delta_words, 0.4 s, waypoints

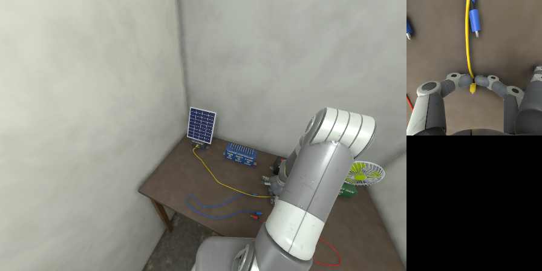R 419 826 389, 0 100 0, 16 0 99, 3, tips 0 -15 158, 30 125 157, 0 11 160, -30 125 157. Base. Camera 1771, 0 65 76, 100 0 0

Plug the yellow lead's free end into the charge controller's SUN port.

R left 2 up 12 away 2 tipaway 0 close 3t500516490i500489509m500475484r500489509 B500500499
